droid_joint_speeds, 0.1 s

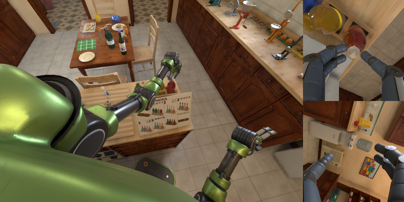R joints 9 -7 122 -34 -92 19, 514 -437 300, 64 -73 -24, 42 7 90, 80, tips 0 -49 146, 12 48 147, -12 48 147. L joints -2 44 54 15 -64 155, 767 171 220, -5 1 -100, 91 -42 -5, 27, tips 0 23 145, 12 -21 147, -12 -21 147. Torso joints 793. Base. Camera 97 31 934, 47 24 -85, 45 -89 0

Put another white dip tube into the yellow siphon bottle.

[0.00, 0.00, 0.00, 0.00, 0.00, 0.00, 0.37, 0.000, 0.000, 0.000, 0.000, 0.000, 0.000, 0.000, 0.000, 0.000, 0.00, 0.00, 0.00, 0.00, 0.00, 0.00, 0.76, 0.000, 0.000, 0.000, 0.000, 0.000, 0.000, 0.000, 0.000, 0.000, 0.000, 0.000, 0.000, 0.00]
